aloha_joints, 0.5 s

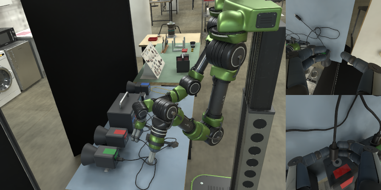R joints -39 28 60 -19 -95 -40, 554 145 61, 23 35 -91, 10 92 38, 14, tips 0 -15 127, 12 16 130, -12 16 130. L joints 47 5 135 -6 -111 -139, 363 468 292, 25 -26 -93, 8 97 -25, 32, tips 0 25 130, 12 -24 130, -12 -24 130. Torso joints 757. Base. Camera 165 1146 983, 26 -83 -49, -96 -24 -10
[0.824, 0.095, 2.353, -0.112, -1.944, -2.420, 0.26, 0.000, 0.025, 0.130, 0.012, -0.024, 0.130, -0.012, -0.024, 0.130, -0.686, 0.496, 1.053, -0.325, -1.665, -0.691, 0.11, 0.000, -0.015, 0.127, 0.012, 0.016, 0.130, -0.012, 0.016, 0.130, 0.757, 0.000, 0.000, 0.000]

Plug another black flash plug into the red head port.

[0.825, 0.095, 2.353, -0.112, -1.944, -2.420, 0.25, 0.000, 0.025, 0.130, 0.012, -0.024, 0.130, -0.012, -0.023, 0.131, -0.655, 0.515, 0.999, -0.320, -1.568, -0.802, 0.00, 0.000, -0.003, 0.121, 0.012, 0.002, 0.121, -0.012, 0.002, 0.122, 0.757, 0.000, 0.000, 0.000]
